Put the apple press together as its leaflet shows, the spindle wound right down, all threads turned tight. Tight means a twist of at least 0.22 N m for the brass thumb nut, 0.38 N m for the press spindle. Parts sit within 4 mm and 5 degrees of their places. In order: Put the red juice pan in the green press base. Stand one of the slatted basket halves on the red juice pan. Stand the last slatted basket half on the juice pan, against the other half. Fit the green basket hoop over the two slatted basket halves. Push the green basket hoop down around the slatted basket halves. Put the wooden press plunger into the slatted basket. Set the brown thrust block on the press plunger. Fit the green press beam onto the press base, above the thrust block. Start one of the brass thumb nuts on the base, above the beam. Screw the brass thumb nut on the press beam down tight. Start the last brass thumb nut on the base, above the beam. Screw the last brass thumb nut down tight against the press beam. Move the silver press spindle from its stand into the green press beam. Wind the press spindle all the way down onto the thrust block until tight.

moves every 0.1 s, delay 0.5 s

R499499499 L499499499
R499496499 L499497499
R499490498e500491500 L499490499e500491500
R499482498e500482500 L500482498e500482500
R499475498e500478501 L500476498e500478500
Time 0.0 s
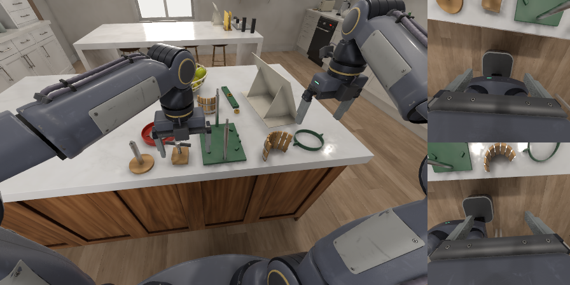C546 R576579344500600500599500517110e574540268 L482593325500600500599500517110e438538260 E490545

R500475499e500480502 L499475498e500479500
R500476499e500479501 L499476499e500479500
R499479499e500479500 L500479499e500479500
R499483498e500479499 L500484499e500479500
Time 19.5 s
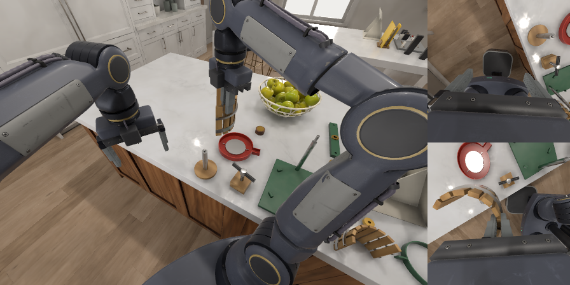C548 R511577345501600500555500416008e556539286 L455592315500600500590500544110e431537240 E474547

B486493423
B486493422
B485493418
B486493420
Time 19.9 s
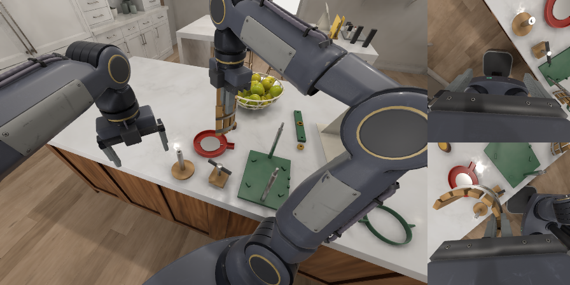C548 R511577345501600500555500416008e555539287 L455592315500600500590500544110e431537239 E474547

R499498498501499500500 B486493419
B486493423
B486493425
B487493429
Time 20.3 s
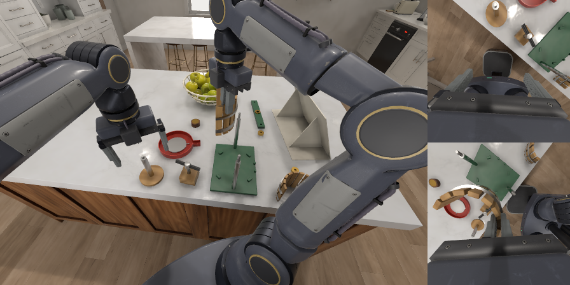C548 R511577345501600500555500416008e555539287 L455592315500600500590500544110e431537239 E474547

B488494435
B489495440
B491495447
B492496454
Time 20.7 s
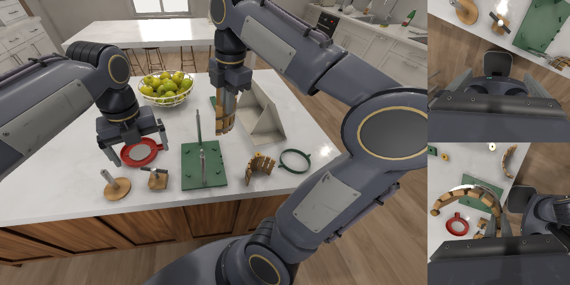C548 R511577345500600500556500417008e555539287 L455592315500600500590500544110e431537239 E474547

B494497464
B495497473
B497498482
B498499490
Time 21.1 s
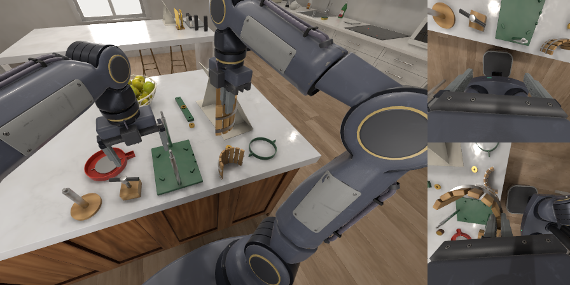C548 R510577345500600500555500417008e556539287 L455592315500600500590500544110e431537240 E474547

hold
hold
hold
hold
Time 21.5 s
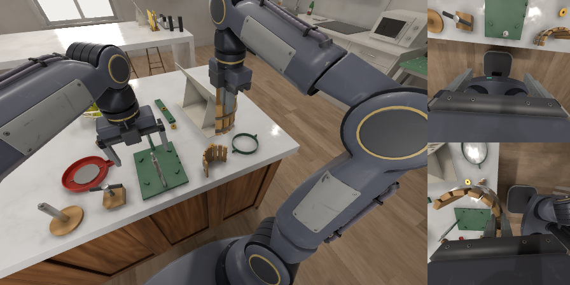C548 R510577345500600500555500417008e557539286 L455592316500600500590500544110e431537241 E474547

hold
B505500500
B518500501
B534501501
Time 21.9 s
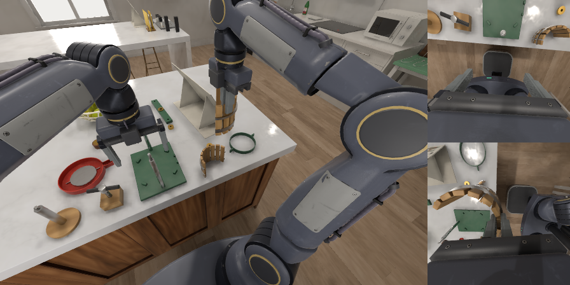C548 R511577345501600500555500417008e557539285 L455592315500600500590500544110e432537241 E474547

B546501501
B549501502
B543500502
B532500501
B515500500
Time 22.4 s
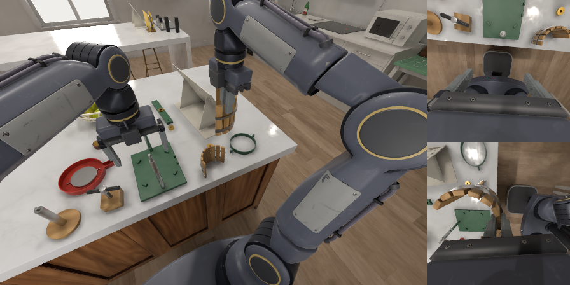C548 R510576345500600501556501417008e556539287 L455591316500600500590500544110e431537243 E474547

hold
hold
hold
hold
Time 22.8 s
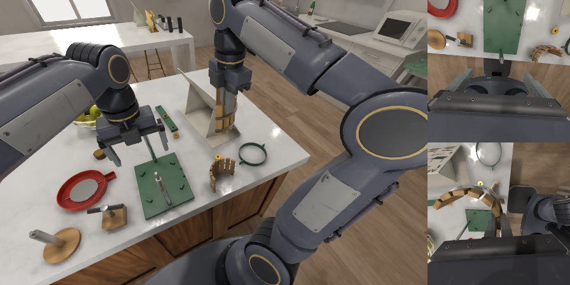C548 R511577345501600500555500417008e558538284 L455592315500600499590500544110e432537240 E474547

hold
hold
hold
hold
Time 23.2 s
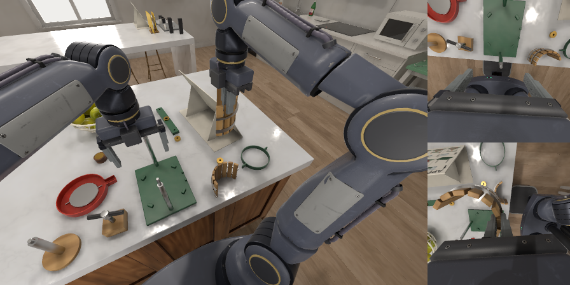C548 R511576344500600501555500417008e558539285 L455591315500600500590500544110e431537241 E474547

hold
hold
E514500
E541500
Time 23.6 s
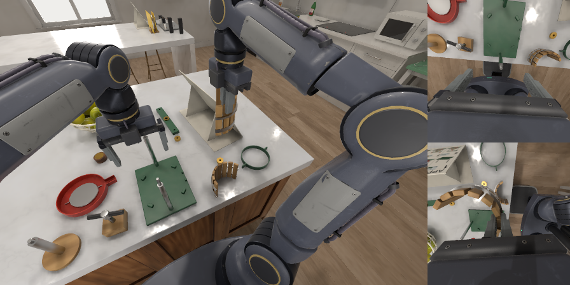C548 R511577345501600500555500417008e557539285 L455592315500600500590500544110e432537241 E474547

E571500
E589500
E585500
E560500
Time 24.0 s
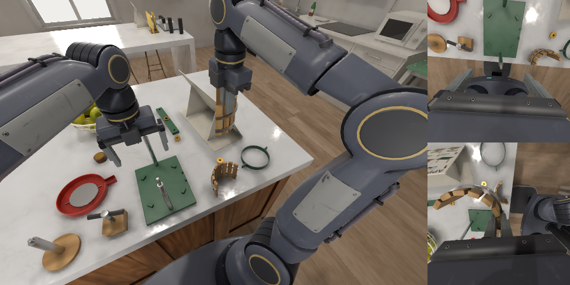C548 R511577345500600500555500417008e557539285 L455592315500600500590500544110e432537241 E474547

hold
hold
hold
hold
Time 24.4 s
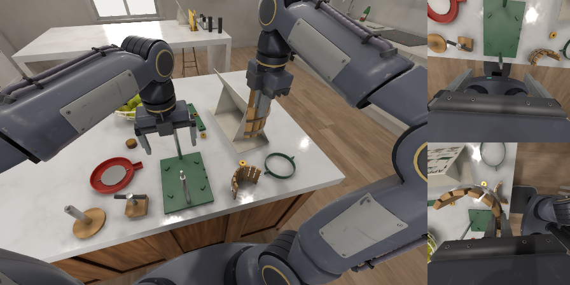C548 R539577339501600500534500406008e570539270 L478592324500600500598500521110e437537257 E488547

hold
hold
L493507505500499500460
L485516514500497500460
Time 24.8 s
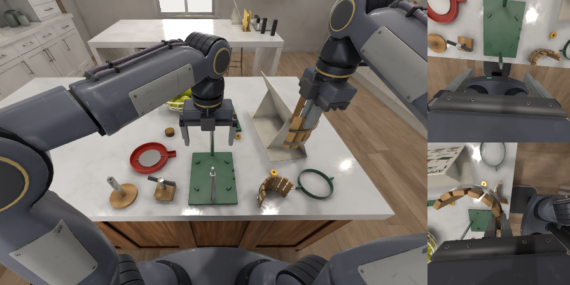C548 R561577329501600500514500401008e578539255 L498592327500600500600500501110e445537270 E500547

L477525523500495500460
L472531529500493500500
L469534532500491500460
L468535532501491500460
L468535532501490500460
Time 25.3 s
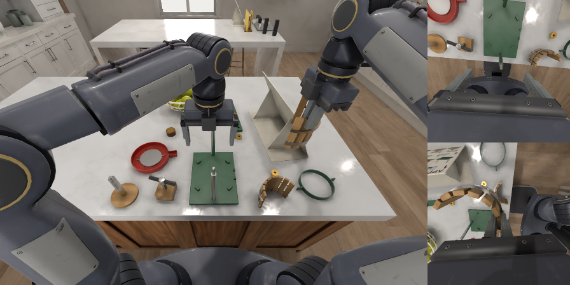C548 R562577329501600500514500401008e578539255 L498593328500600500600500501110e445537270 E500547

L469534532501489500473
L469535533501489500500
L469535532501489500500
L469535532500489500500
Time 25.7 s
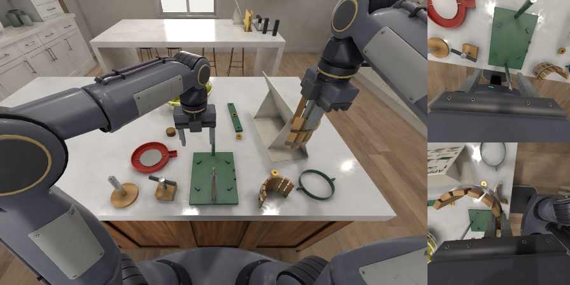C548 R562577329501600500514500401008e578539255 L487606340500600499599500511069e444539275 E500547

L469534532500489500500
L468535533501489500500
L469535532501490500500
L470535531501491500500
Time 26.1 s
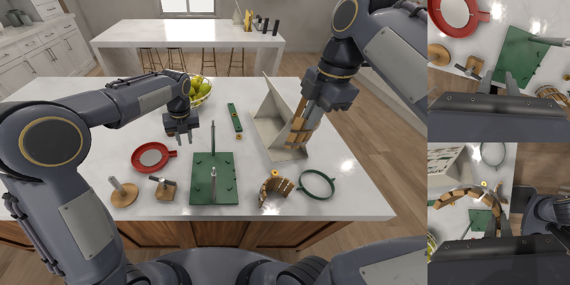C548 R562577329501600500514500401008e578539255 L473621354500600500596500527028e444543284 E500547

L470534531501491500500
L472531529501492500500
L475527525501494500500
L483519518501496500500
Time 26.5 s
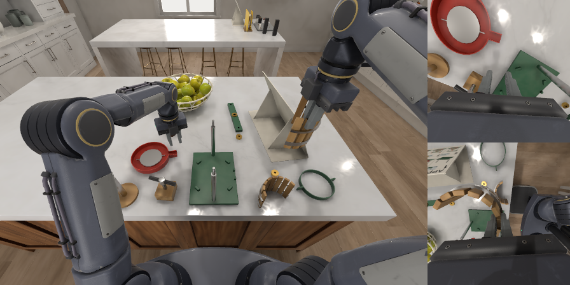C548 R562577329501600500514500401008e578539255 L459637369500600499591500542028e444551297 E500547

L489511511
L495505505500499500500
hold
hold
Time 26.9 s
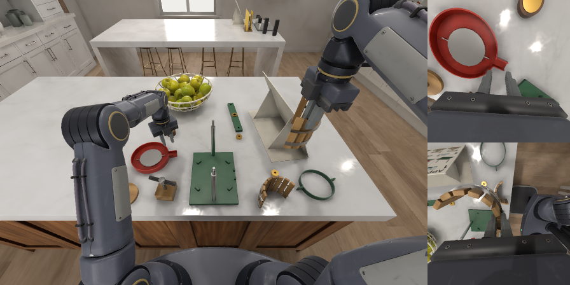C548 R562577329501600500514500401008e578539255 L447652383500600500584500554028e442564310 E500547

hold
hold
hold
L500498498
